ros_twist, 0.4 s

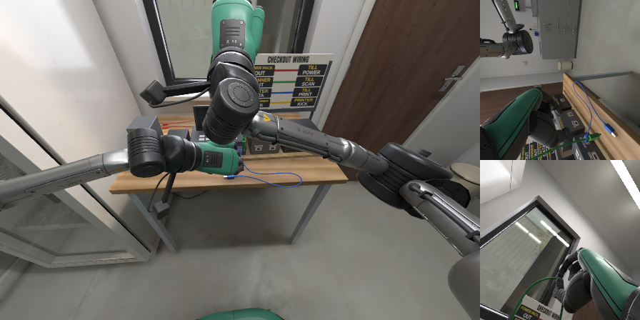R 540 -31 1257, 96 -14 -24, 24 -3 97, 0, tips 18 39 107, 20 52 109, 7 45 63, -10 43 56, -22 42 51. L 469 -15 985, 73 -19 -66, 25 97 0, 17, tips 15 -24 124, 15 -69 125, 6 -44 74, -10 -40 66, -22 -39 60. Base. Head -6 34. Camera 147 -9 1292, 74 -8 -67, -10 -99 1

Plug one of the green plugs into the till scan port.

right_twist: {linear: {x: 0.000, y: 0.000, z: 0.000}, angular: {x: 0.00, y: 0.00, z: 0.00}}
right_gripper: {position: 0.000}
right_thumb: {thumb_x: 0.000, thumb_y: 0.000, thumb_z: 0.000}
right_index: {index_x: 0.000, index_y: 0.000, index_z: 0.000}
right_middle: {middle_x: 0.000, middle_y: 0.000, middle_z: 0.000}
right_ring: {ring_x: 0.000, ring_y: 0.000, ring_z: 0.000}
right_little: {little_x: 0.000, little_y: 0.000, little_z: 0.000}
left_twist: {linear: {x: 0.000, y: 0.000, z: 0.000}, angular: {x: 0.00, y: 0.00, z: 0.00}}
left_gripper: {position: 0.017}
left_thumb: {thumb_x: 0.000, thumb_y: 0.000, thumb_z: 0.000}
left_index: {index_x: 0.000, index_y: 0.000, index_z: 0.000}
left_middle: {middle_x: 0.000, middle_y: 0.000, middle_z: 0.000}
left_ring: {ring_x: 0.000, ring_y: 0.000, ring_z: 0.000}
left_little: {little_x: 0.000, little_y: 0.000, little_z: 0.000}
cmd_vel: {linear: {x: 0.000, y: 0.000}, angular: {z: 0.000}}
head: {pan: 0.00, tilt: 0.00}
